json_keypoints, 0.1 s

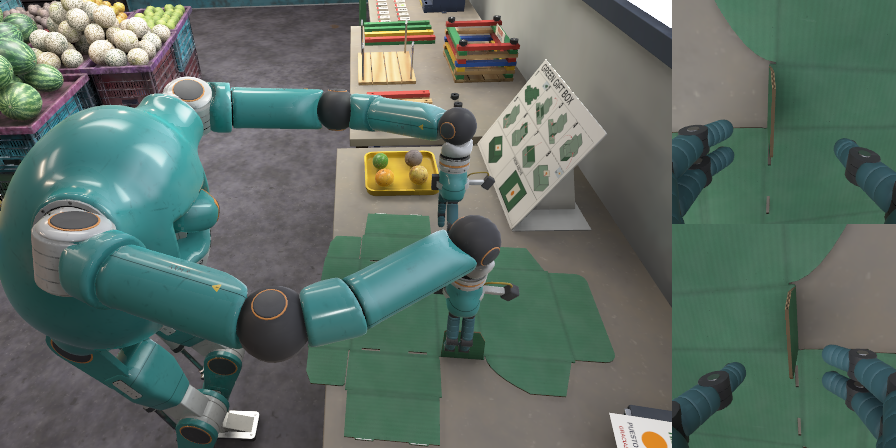R 647 -126 99, 1 18 -98, -1 -98 -18, 59, tips 0 -38 145, 12 37 146, -12 38 147. L 649 125 100, 2 -17 -99, 1 -99 17, 78, tips 0 48 146, 12 -47 147, -12 -47 147. Base. Camera 535 -711 790, -12 77 -63, 99 12 -4
{"right": {"points": [646.4, -148.4, 216.9, 647.6, -87.8, 106.1, 646.8, -165.0, 91.7], "thumb": [0.0, -38.4, 145.2], "index": [11.5, 37.0, 146.2], "middle": [-11.5, 37.5, 146.7]}, "left": {"points": [646.2, 145.0, 218.7, 648.9, 76.9, 108.5, 648.1, 173.3, 92.3], "thumb": [0.0, 47.9, 145.9], "index": [11.5, -46.9, 146.8], "middle": [-11.5, -47.1, 146.8]}, "base": [0.0, 0.0, 0.000]}

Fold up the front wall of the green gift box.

{"right": {"points": [622.0, -146.5, 223.5, 631.0, -84.2, 113.9, 620.8, -160.8, 98.0], "thumb": [0.0, -38.8, 145.1], "index": [11.5, 37.0, 146.1], "middle": [-11.5, 37.4, 146.0]}, "left": {"points": [622.4, 121.3, 225.9, 635.0, 58.6, 113.1, 634.6, 156.2, 101.6], "thumb": [0.0, 47.6, 145.8], "index": [11.5, -46.5, 146.7], "middle": [-11.5, -46.7, 146.7]}, "base": [0.1, 0.3, 0.000]}
